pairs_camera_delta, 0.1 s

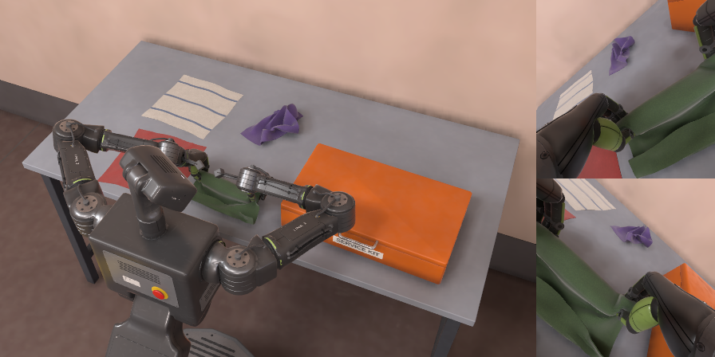R -42 56 1997, -2 66 75, 31 -71 63, 0, tips 18 34 123, 21 50 125, 4 44 124, -12 47 122, -28 85 110. L -225 -6 2060, 8 69 72, -50 65 -57, 1, tips 20 -37 124, 22 -55 125, 4 -49 127, -13 -47 122, -28 -49 109. Base. Camera 1562, -2 -67 -74

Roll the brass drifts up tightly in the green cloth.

R: position x=-3 y=-4 z=-2 rotation rx=+0.2 ry=-0.3 rz=+0.1 thumb thumb_x=+2 thumb_y=+31 thumb_z=-15 index index_x=-3 index_y=-23 index_z=-12 middle middle_x=+2 middle_y=-8 middle_z=-5 ring ring_x=+0 ring_y=+1 ring_z=+0 little little_x=+0 little_y=+0 little_z=+0 | L: position x=+2 y=-2 z=-4 rotation rx=-0.1 ry=+0.3 rz=+0.0 grip=-1 thumb thumb_x=+1 thumb_y=-36 thumb_z=-19 index index_x=-2 index_y=+18 index_z=-9 middle middle_x=+1 middle_y=+14 middle_z=-8 ring ring_x=+0 ring_y=+0 ring_z=+0 little little_x=+0 little_y=+0 little_z=+0 | base forward=+0 left=+0 turn_left=+0.0
